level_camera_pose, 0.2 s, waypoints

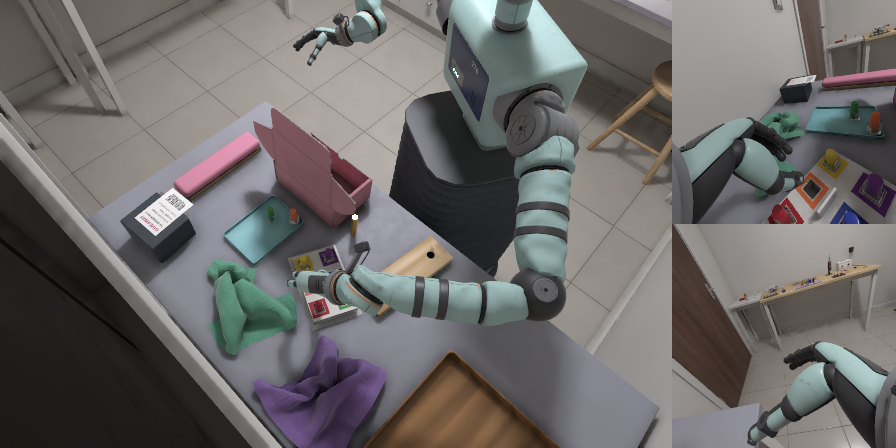R -69 833 1051, -72 54 -44, -41 18 90, 81, tips 13 -10 103, 18 89 104, 3 90 105. L -33 883 396, -6 89 46, 100 4 4, 25, tips 13 -20 105, 18 -58 105, 3 -58 106. Base. Camera 988, 2 86 51, 100 -3 0
R483708513428554456459518590081t500500500i500500500m500500500 L492721349494589546600504504025t500500500i500500500m500500500 B500500500

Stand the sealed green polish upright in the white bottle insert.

R483708513428554456459518589081 L485720360497587549600503500026i499500500m500499500
